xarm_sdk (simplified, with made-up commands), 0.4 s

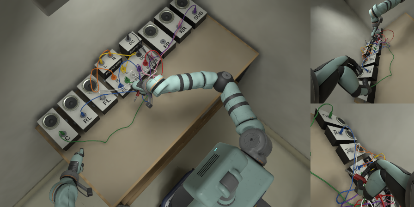R 624 -129 138, 1 -3 -100, 98 22 0, 2, tips 15 28 90, 15 49 92, 5 38 52. L 554 254 231, 17 -20 -97, -64 73 -26, 12, tips 14 -22 90, 14 -57 91, 5 -37 62. Base. Camera 214 192 1421, 23 -24 -94, -73 -69 0
right.set_servo_cartesian([624.0, -129.1, 137.6, 179.7, 1.7, 102.7])
right.set_gripper_position(26)
right.move_thumb(15.0, 28.3, 90.1)
right.move_index(15.2, 48.7, 91.6)
right.move_middle(5.4, 37.9, 52.3)
left.set_servo_cartesian([554.0, 253.8, 231.3, -164.9, -0.2, -138.9])
left.set_gripper_position(130)
left.move_thumb(14.3, -22.1, 90.3)
left.move_index(14.3, -57.2, 91.3)
left.move_middle(5.0, -36.8, 62.3)
base.move(0.0, 0.0, 0.0)

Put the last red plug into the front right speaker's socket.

right.set_servo_cartesian([646.1, -224.6, 148.6, 179.9, 15.9, 104.3])
right.set_gripper_position(0)
right.move_thumb(16.6, 38.9, 84.5)
right.move_index(17.8, 37.7, 84.5)
right.move_middle(5.3, 38.3, 52.9)
left.set_servo_cartesian([554.0, 253.7, 231.5, -164.9, -0.2, -138.9])
left.set_gripper_position(127)
left.move_thumb(14.3, -22.3, 90.2)
left.move_index(14.2, -57.1, 91.4)
left.move_middle(4.9, -36.9, 62.3)
